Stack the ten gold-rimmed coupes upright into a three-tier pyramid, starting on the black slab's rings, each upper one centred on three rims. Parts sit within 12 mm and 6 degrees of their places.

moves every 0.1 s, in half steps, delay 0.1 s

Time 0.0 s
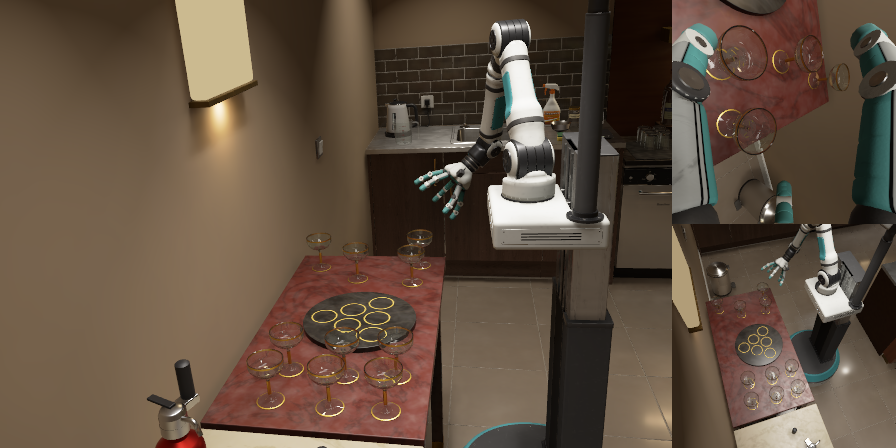C521 R570671749425566490475486596158t500410647i585472647m553573647r447573647l415472647e620540706

hold
R500494500
R500482500e500484500
R500468497e500466503
R500454497e500456500
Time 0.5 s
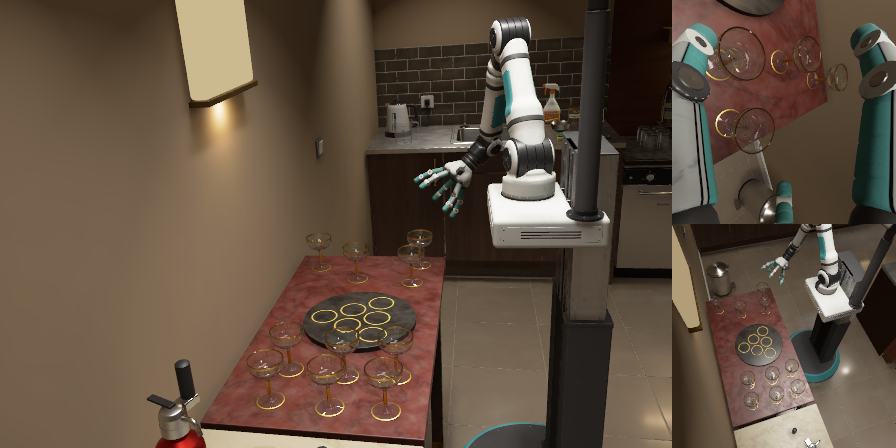C521 R570667749425566490475486596158t500410647i585472647m553573647r447573647l415472647e620537706

R500446500e501452492
R500448500e501454492
R500458497e499458498
R500462497e500460503
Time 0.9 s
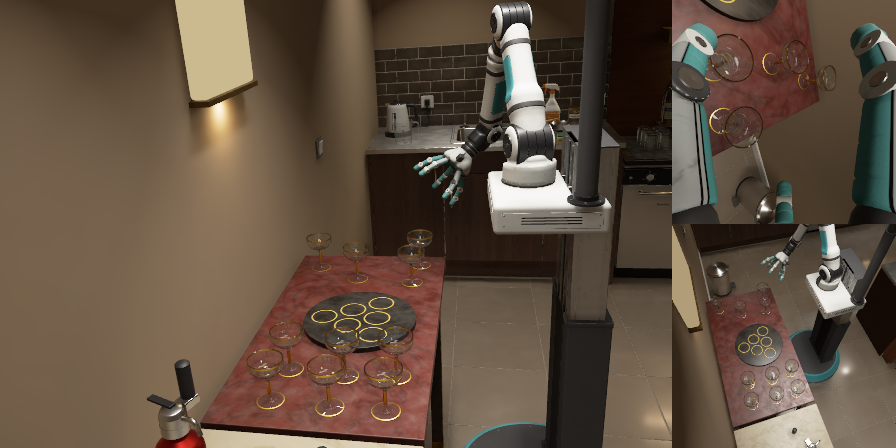C521 R570656749425566490475486596158t500410647i585472647m553573647r447573647l415472647e620526705

R500458500e500460500
R500458500e500460500
R499462498e500462503
R500472497e500466513
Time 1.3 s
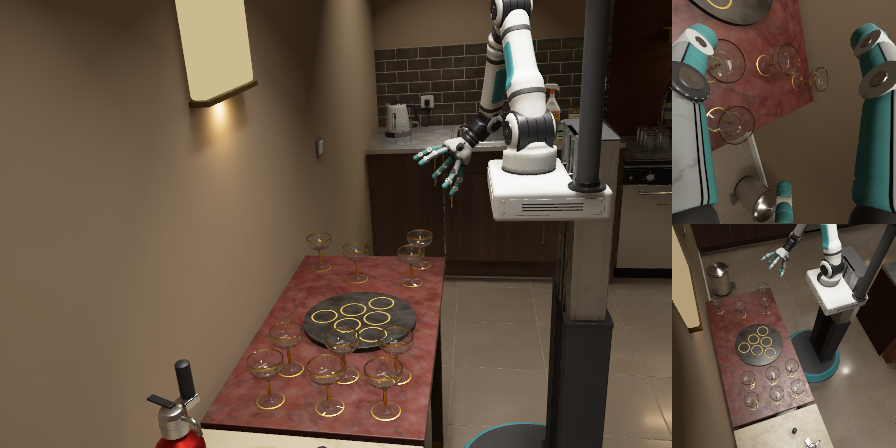C521 R570648749425566490475486596158t500410647i585472647m553573647r447573647l415472647e620518705

Re499482511
R500498500
hold
hold
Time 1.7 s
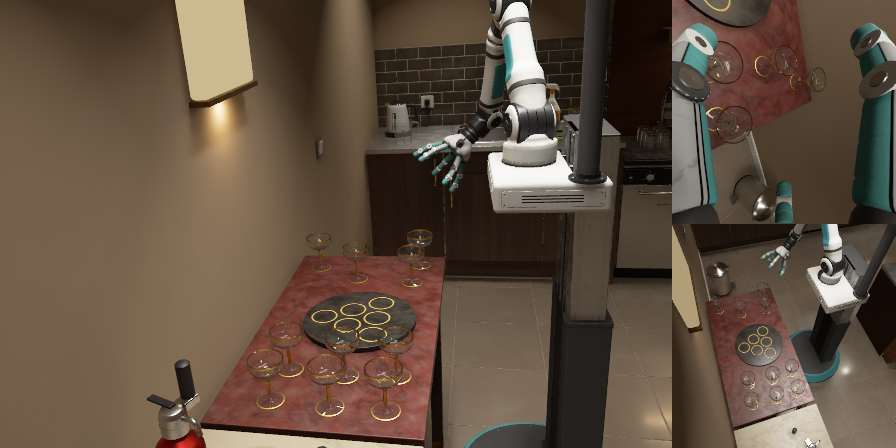C521 R570646749425566490475486596158t500410647i585472647m553573647r447573647l415472647e620515707

hold
hold
hold
R498500497499500498500
R493502495
